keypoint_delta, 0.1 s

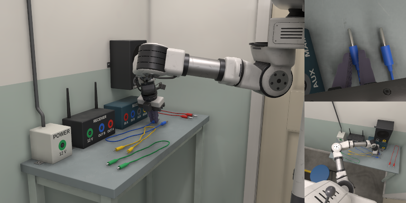R 10 381 1338, 15 92 37, 87 5 -50, 13. Base. Camera 398, 0 22 98, 100 0 0

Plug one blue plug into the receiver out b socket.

R500494498510501493488500506 B500500500
